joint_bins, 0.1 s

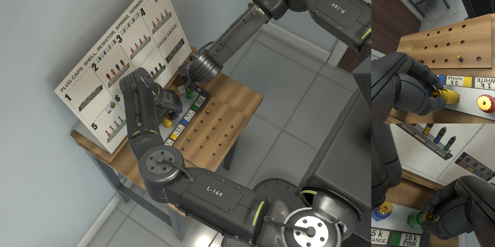R joints 84 24 -115 93 54 -68 107, 531 -89 84, -18 7 -98, 90 -38 -19, 9, tips 12 28 104, 20 49 106, 5 50 105, -8 35 51, -18 33 46. L joints 76 10 -101 53 114 -74 -101, 531 29 84, 13 12 -98, 72 67 18, 10, tips 12 -27 105, 20 -50 106, 6 -50 106, -8 -35 51, -18 -34 46. Torso joints 792. Base. Camera 187 399 1189, 24 -32 -92, -83 -56 -2

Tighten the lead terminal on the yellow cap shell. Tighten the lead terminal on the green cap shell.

128 129 128 129 127 130 125 0 128 126 129 128 128 128 128 128 128 128 128 128 128 128 128 128 129 128 130 128 130 132 0 128 129 128 128 128 128 128 128 128 128 128 128 128 128 128 128 128 128 128
